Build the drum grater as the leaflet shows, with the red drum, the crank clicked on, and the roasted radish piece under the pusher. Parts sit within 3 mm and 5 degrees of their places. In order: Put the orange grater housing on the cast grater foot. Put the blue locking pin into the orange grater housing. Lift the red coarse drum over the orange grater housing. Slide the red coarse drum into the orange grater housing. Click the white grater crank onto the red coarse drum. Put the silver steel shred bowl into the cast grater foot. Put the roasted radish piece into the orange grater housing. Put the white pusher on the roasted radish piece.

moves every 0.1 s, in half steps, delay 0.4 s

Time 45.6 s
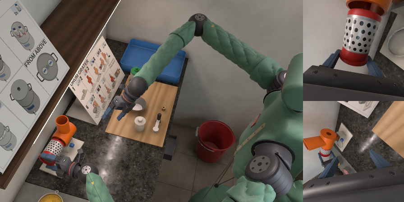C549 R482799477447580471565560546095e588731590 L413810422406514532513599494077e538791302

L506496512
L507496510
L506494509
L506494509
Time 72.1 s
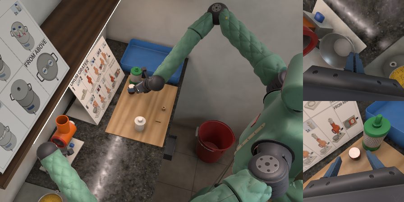C549 R507827560448571548568500573076e615724610 L423831425496598521520521404004e516772324

hold
hold
R504498505 L505494503
hold
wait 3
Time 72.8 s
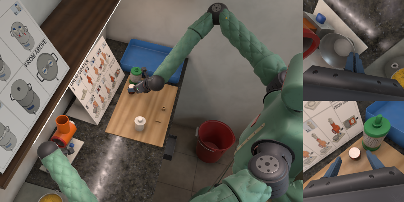C549 R507827560448571548568500573076e615724610 L423831425496598521520521404004e516772325

L503496500499500502500
hold
L504498498498500503500
L504502498
L504504498
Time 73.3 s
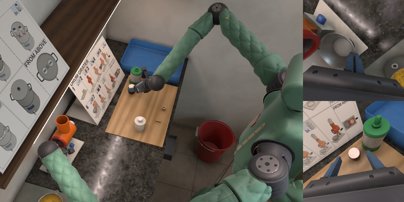C549 R508827561448571548568500573076e615724610 L423831426496598521520521404004e516772325

L504504501499500502500
L504504501
L504504501
L503502500
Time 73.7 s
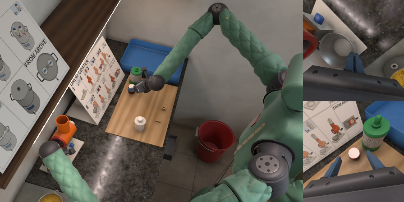C549 R508827561448571548568500573076e615724610 L423832425495598520519520404004e516772324

L502500501
L502500501
hold
hold
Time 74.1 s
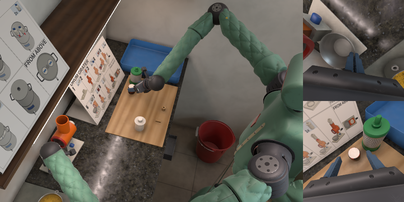C549 R508827561448571548568500573076e615724610 L424834425494598519519520404004e516773324

L502500501500500500520
hold
hold
L503494500499500502500
R503498502 L503490500
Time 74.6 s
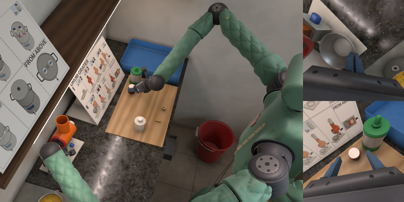C549 R508827561448571548568500573076e615724610 L424834425495598519519520404004e516773324

R501500506 L504482498
R497506508 L505472496
R492512511 L505458493
R491516513500502500500 L505454493
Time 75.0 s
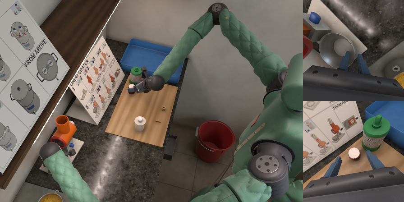C549 R508827561448571548568500573076e615724610 L423834425494598519519520404024e516773324

R491516513 L503462495
R492514511 L505474496
R496508509 L504486498
R499502504
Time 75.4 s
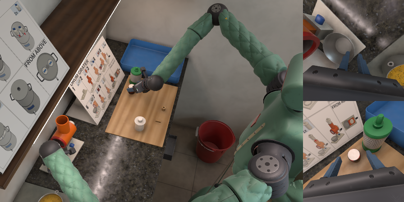C549 R506830562448571548568500573076e615725610 L424828424494598519519520404024e516771323

R500500503
R502498501500500500464
hold
hold
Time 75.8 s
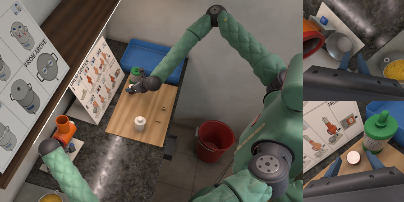C549 R504833564449571549569500573076e614727609 L424824423494598519519520404024e516770322

hold
hold
hold
hold
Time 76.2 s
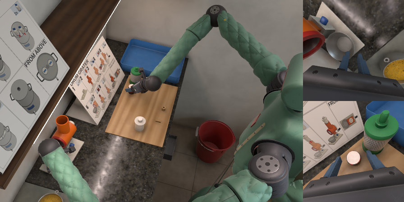C549 R504833564449571549569500573065e614727609 L424825423494598519519520404024e516770322

hold
R502488501 L518496503501498498536
R501476498 L538496505503492495500
R496458492500498500500 L566498507507486490500e510506483
R489446480500496500500 L590500512509480487500
R476436461500494500500 L604500520510476485500
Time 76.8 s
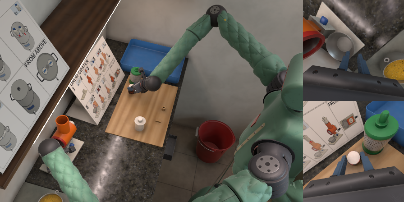C549 R504833564449571549569500573041e614727609 L424825423494598519519520404024e517770322

R460432445500490500500e456466469 L608500527510474483500
R450434433498488499500 L608502535511474481500
R448434429498488499500 L606502541512474479500
R447436423498488499500 L607500546512472479500
